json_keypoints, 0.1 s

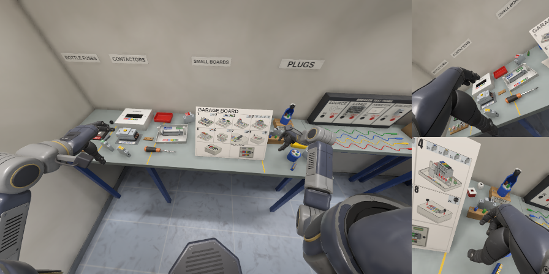R 525 -483 141, 11 23 -97, 89 -46 -1, 38, tips 15 10 125, 15 84 125, 6 44 75, -10 40 66, -21 39 59. L 465 283 349, 38 -6 -92, -91 14 -39, 96, tips 15 12 123, 21 -106 124, 4 -106 125, -13 -107 122, -28 -104 102. Base. Camera 109 -14 726, 67 -10 -74, -15 -99 0
{"right": {"points": [511.1, -510.6, 257.1, 498.9, -469.8, 141.2, 550.5, -496.5, 140.9], "thumb": [15.2, 10.4, 124.6], "index": [15.2, 83.6, 125.3], "middle": [6.2, 43.5, 74.7], "ring": [-10.0, 40.2, 66.0], "little": [-21.0, 39.2, 59.3]}, "left": {"points": [419.3, 289.6, 459.7, 412.1, 290.9, 326.6, 517.9, 274.8, 371.3], "thumb": [15.0, 12.0, 123.1], "index": [21.1, -105.7, 124.2], "middle": [4.0, -106.2, 125.3], "ring": [-12.5, -106.9, 121.5], "little": [-28.1, -104.4, 102.2]}, "base": [0.0, 0.0, 0.000]}

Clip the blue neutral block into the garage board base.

{"right": {"points": [511.1, -510.9, 257.0, 498.5, -470.2, 141.1, 550.4, -497.2, 140.8], "thumb": [15.2, 10.0, 124.6], "index": [15.2, 83.5, 125.4], "middle": [6.2, 43.5, 74.8], "ring": [-10.1, 40.2, 66.2], "little": [-21.3, 39.2, 59.5]}, "left": {"points": [419.3, 289.1, 459.8, 412.1, 290.5, 326.7, 517.9, 274.3, 371.4]}, "base": [12.9, 14.1, -0.049]}
